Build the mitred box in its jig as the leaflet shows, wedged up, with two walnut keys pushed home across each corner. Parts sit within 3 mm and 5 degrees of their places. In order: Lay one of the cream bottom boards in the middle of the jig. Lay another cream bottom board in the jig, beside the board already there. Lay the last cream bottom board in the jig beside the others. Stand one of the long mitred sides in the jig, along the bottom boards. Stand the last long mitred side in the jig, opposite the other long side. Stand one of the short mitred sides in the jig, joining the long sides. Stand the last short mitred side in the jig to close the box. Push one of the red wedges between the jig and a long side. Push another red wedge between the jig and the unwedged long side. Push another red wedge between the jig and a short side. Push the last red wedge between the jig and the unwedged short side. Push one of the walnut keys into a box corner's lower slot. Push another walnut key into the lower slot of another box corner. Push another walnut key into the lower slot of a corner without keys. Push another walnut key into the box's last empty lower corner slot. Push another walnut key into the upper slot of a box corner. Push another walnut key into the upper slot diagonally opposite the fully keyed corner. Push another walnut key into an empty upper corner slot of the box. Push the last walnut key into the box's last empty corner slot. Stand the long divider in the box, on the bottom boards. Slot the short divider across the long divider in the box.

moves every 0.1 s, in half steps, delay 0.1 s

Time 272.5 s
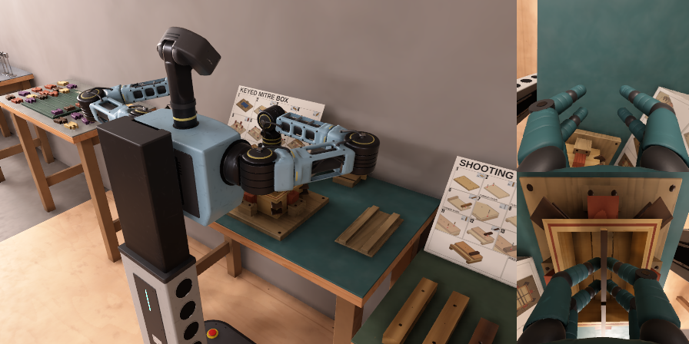C529 R505673539499600499435498424000t519493630i519509630m481508631r481493631e562623487 L428663605500600500542500591044t519530631i519470631m481470631r481530631e355618585

R500514496
R500514496
R500514498t500516492i500471481
R500514498
R500514498
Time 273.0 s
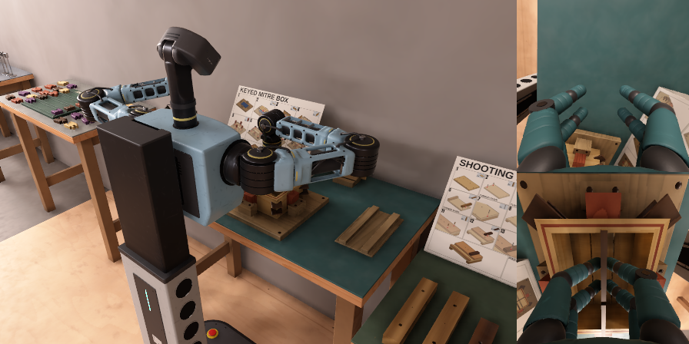C529 R505676539499600499435498424000t519493630i519509630m481508631r481493631e562625487 L428663605500600500542500591044t519530631i519470631m481470631r481530631e355618585

R500514498
R500514498
R500512496
R498512496
R498510496
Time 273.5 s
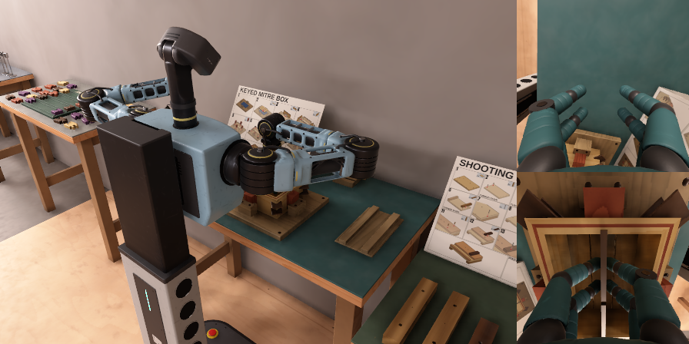C529 R505679539499600499435498424000t519493630i519509630m481508631r481493631e562626487 L428663605500600500542500591044t519530631i519470631m481470631r481530631e355618585

R500510498
hold
R500498498
hold
hold
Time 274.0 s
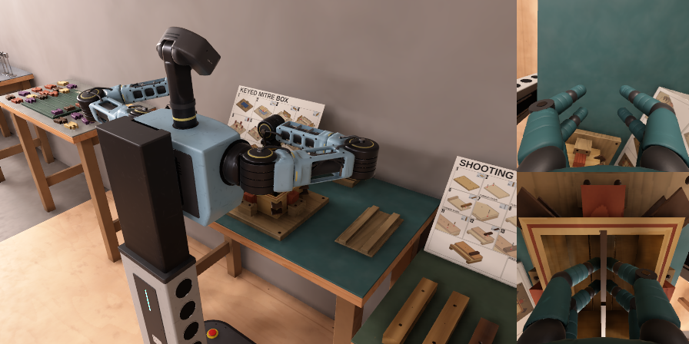C529 R505680539499600499435498424000t519493630i519508630m481508631r481492630e562626487 L428663605500600500542500591044t519530631i519470631m481470631r481530631e355618585

hold
hold
hold
Rt500512495i500479488m500478487r500521488
R500500498t500503499i500493497m500493497r500507497
Rt500499500i500501500m500501500r500499500
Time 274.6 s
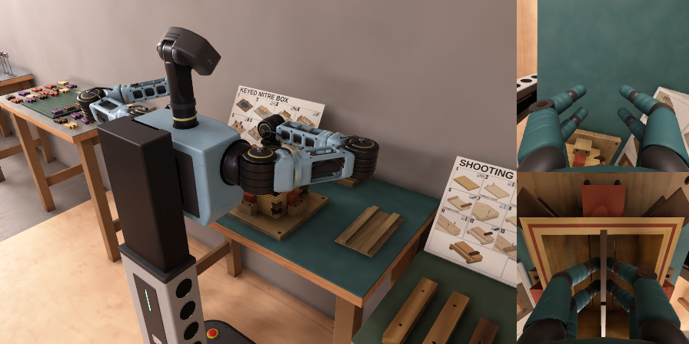C529 R505680539499600499435498424000t519492630i519508630m481508631r481492630e562626487 L428663605500600500542500591044t519530631i519470631m481470631r481530631e355618585

Rt500497500i500503500m500503500r500497500
Rt500495500i500505500m500505500r500495500
Rt500492500i500507500m500507500r500492500
Ri500505500r500494500
hold
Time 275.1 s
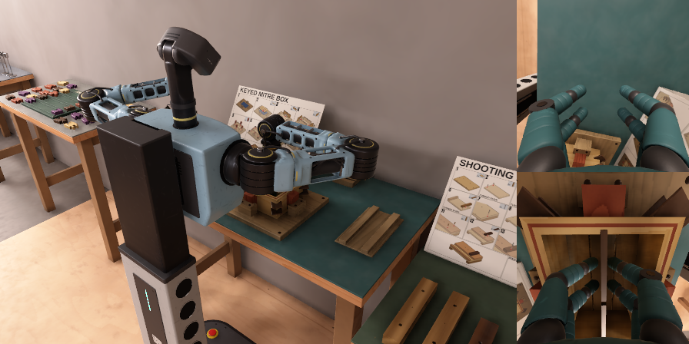C529 R505680539499600499435498424014t519485631i519515631m481515631r481485631e562626487 L428663605500600500542500591044t519530631i519470631m481470631r481530631e355618585

R500498496t500499500
R500490496
R500472496
R500424498
R500388498
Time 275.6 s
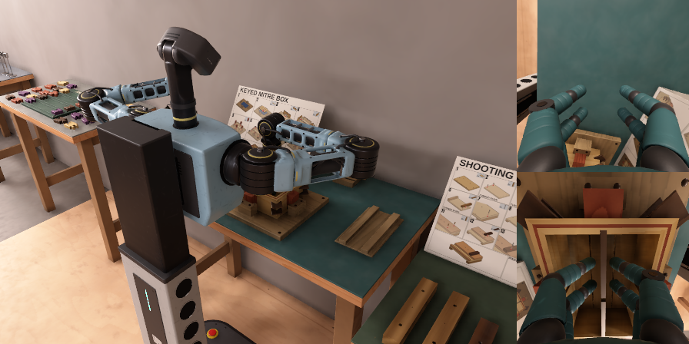C529 R505677539499600499435498424018t519483631i519517631m481517631r481483631e562626487 L428663605500600500542500591044t519530631i519470631m481470631r481530631e355618585

R498402498
hold
hold
hold
hold
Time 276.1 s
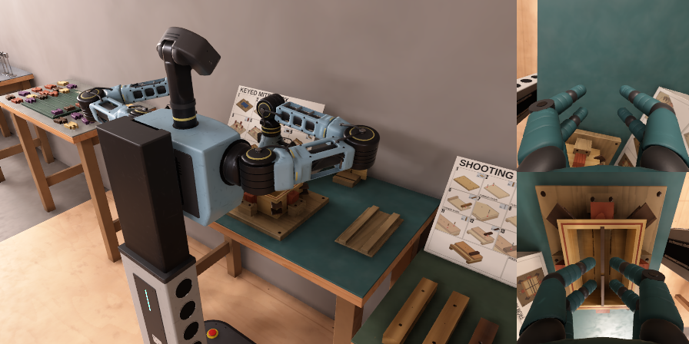C529 R505663539499600499435498424018t519483631i519517631m481517631r481483631e561619488 L428663605500600500542500591044t519530631i519470631m481470631r481530631e355618585

R500498496
B502504500
B506515500
B510524500
B510525500
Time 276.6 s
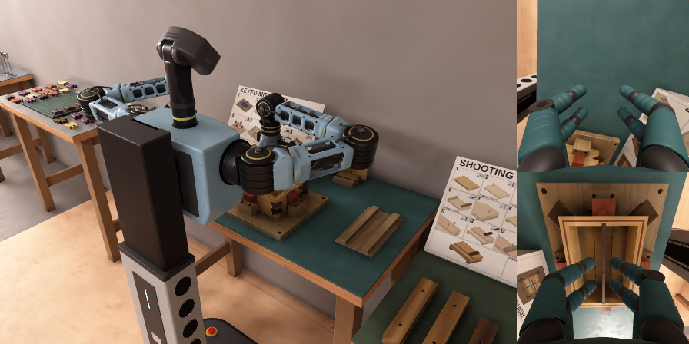C529 R504663541498600499435499424018t519483631i519517631m481517631r481483631e560619490 L427662607499600501542500591044t519530631i519470631m481470631r481530631e353618588

B506516501
hold
hold
hold
hold
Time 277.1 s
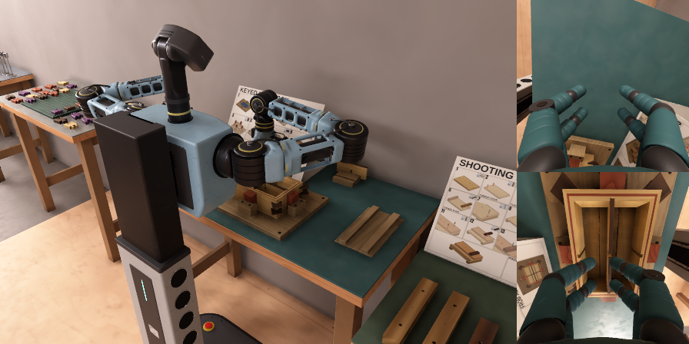C529 R501663547499600499435499424018t519483631i519517631m481517631r481483631e557619496 L423662613500600501542500591044t519530631i519470631m481470631r481530631e350618595

hold
hold
hold
hold
hold
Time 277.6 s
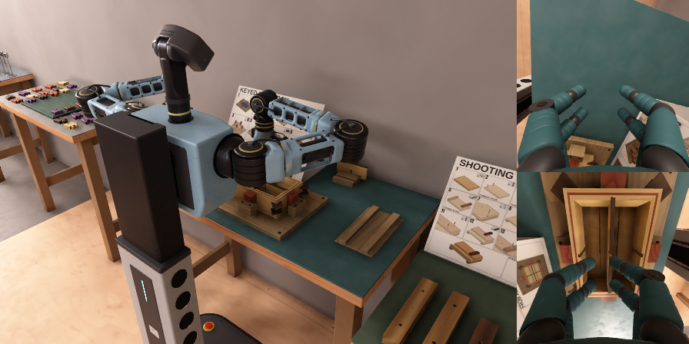C529 R500663548499600499435498424018t519483631i519517631m481517631r481483631e557619497 L423663614500600500542500591044t519530631i519470631m481470631r481530631e350618594

hold
hold
hold
R550502520
R603506543500498500500
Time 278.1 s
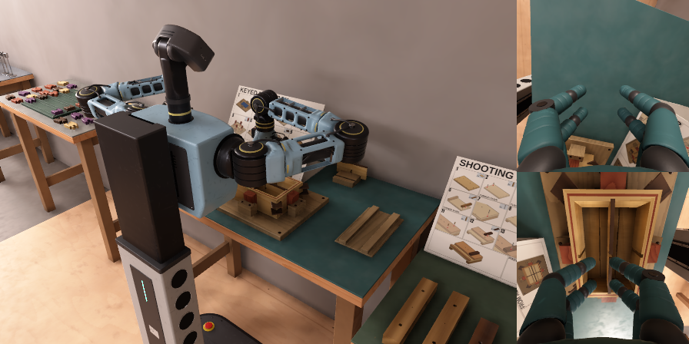C529 R501663548499600499436498424018t519483631i519517631m481517631r481483631e557619497 L423663614500600500542500591044t519530631i519470631m481470631r481530631e350618594

R643510561
R657512564502496498500
R661512566
R661510566
R661510566502498496500
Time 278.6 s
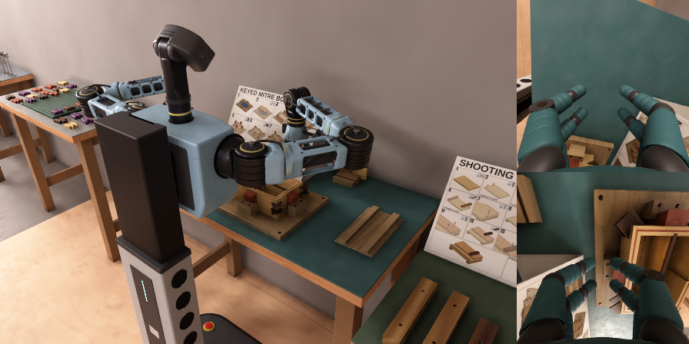C529 R532665562498600499437498422018t519483631i519517631m481517631r481483631e558621492 L423663614500600500542500591044t519530631i519470631m481470631r481530631e350618594

R661510566502498496500
R661510568502496496500
R661510566
R657512566
R645518561505498494500
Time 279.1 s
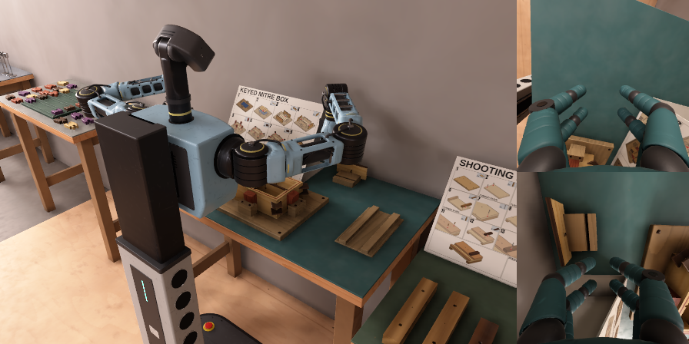C529 R562667576498600498439497421018t519483631i519517631m481517631r481483631e556621499 L423663614500600500542500591044t519530631i519470631m481470631r481530631e350618594

R609536544
R568554526
R531548511
hold
Rt500497501
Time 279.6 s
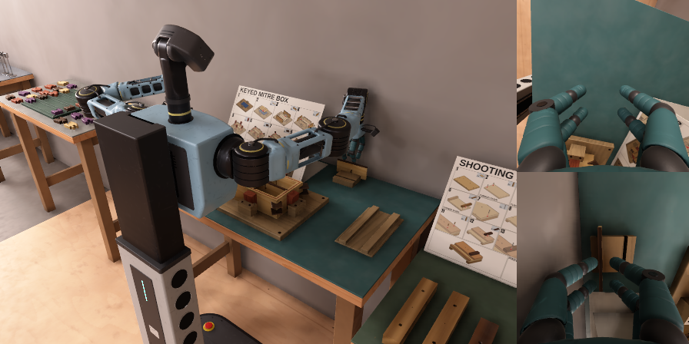C529 R579674583500600500439500421015t519485630i519517631m481517631r481483631e548622513 L422663614500600500542500591044t519530631i519470631m481470631r481530631e350617594

Rt500497501
Rt500496501
hold
R504518500t500495501
R506540501
